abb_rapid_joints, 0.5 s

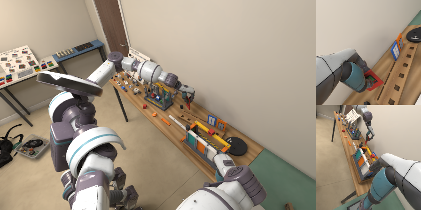R joints 72 122 -49 116 141 -57 -56, 430 -568 344, 0 0 -100, 71 70 0, 119, tips 21 -14 152, 30 130 154, 6 130 154. L joints 125 31 -107 98 61 -51 57, 813 -19 180, 5 -1 -100, -91 41 -5, 1, tips 22 -45 153, 30 -67 154, 6 -67 155. Torso joints 441. Camera 105 -689 1065, 39 62 -68, 78 -61 -11
T_ROB_R: MoveAbsJ [71.8,122.1,-49.4,115.5,140.8,-56.5,-56.4], vmax, fine, tool0;
T_ROB_R: g_MoveTo 119.0;
T_ROB_R: Set_thumb [21.4,-13.7,151.9];
T_ROB_R: Set_index [29.9,129.7,153.6];
T_ROB_R: Set_middle [5.8,130.3,154.5];
T_ROB_L: MoveAbsJ [125.1,30.9,-106.5,98.3,61.4,-50.8,57.3], vmax, fine, tool0;
T_ROB_L: g_MoveTo 1.5;
T_ROB_L: Set_thumb [21.7,-45.0,153.2];
T_ROB_L: Set_index [30.3,-67.0,154.4];
T_ROB_L: Set_middle [5.6,-66.7,154.6];
Set_torso [441.5];

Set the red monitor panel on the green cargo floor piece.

T_ROB_R: MoveAbsJ [71.6,122.1,-49.3,115.6,140.6,-56.5,-56.3], vmax, fine, tool0;
T_ROB_R: Set_thumb [21.2,-13.5,151.9];
T_ROB_R: Set_index [30.0,129.5,153.6];
T_ROB_R: Set_middle [5.7,130.2,154.5];
T_ROB_L: MoveAbsJ [126.8,41.7,-105.6,99.3,85.6,-41.5,15.7], vmax, fine, tool0;
T_ROB_L: g_MoveTo 0.0;
T_ROB_L: Set_thumb [22.5,-54.7,150.3];
T_ROB_L: Set_index [30.0,-61.3,152.4];
T_ROB_L: Set_middle [5.9,-62.7,152.8];
Set_torso [442.5];
